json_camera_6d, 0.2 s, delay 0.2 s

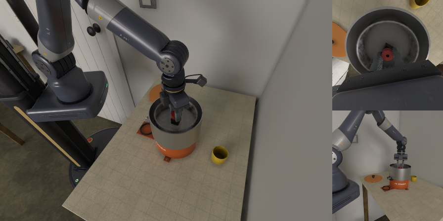R 34 14 594, 7 67 74, 39 66 -64, 31. Camera 621, -6 -67 -74
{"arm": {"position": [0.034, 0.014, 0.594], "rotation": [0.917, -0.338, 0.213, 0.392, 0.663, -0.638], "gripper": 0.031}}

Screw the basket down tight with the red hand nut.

{"arm": {"position": [0.032, 0.015, 0.594], "rotation": [0.992, -0.124, 0.016, 0.102, 0.731, -0.674], "gripper": 0.001}}
